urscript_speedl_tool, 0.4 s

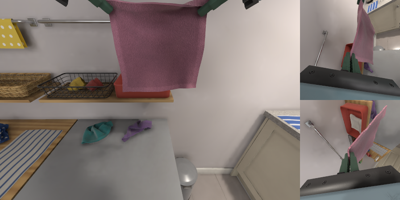R 135 -54 369, -61 52 60, 2 77 -64, 4. L -106 -59 365, 61 50 61, 1 77 -64, 3. Base. Head 0 30. Camera 612, 0 50 87, 100 0 0

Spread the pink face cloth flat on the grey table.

speedl(in_tool([0.000, 0.000, 0.000, 0.00, 0.00, 0.00]), a=5) # right
rq_move(248) # right
speedl(in_tool([0.000, 0.000, 0.000, 0.00, 0.00, 0.00]), a=5) # left
rq_move(244) # left
set_base([0.001, 0.001, 0.000])
set_head([0.00, 0.00])
